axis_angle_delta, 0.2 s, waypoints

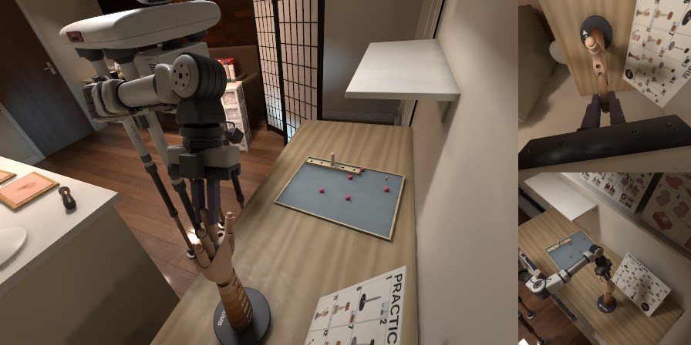R 730 -378 387, 17 -39 -91, 93 38 1, 15. Base. Camera 1012 -512 680, -57 56 -60, 76 63 -14

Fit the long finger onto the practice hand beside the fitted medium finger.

position: 0.0 -0.1 -1.3; gripper: 0.0
base: 0.0 0.0 0.0
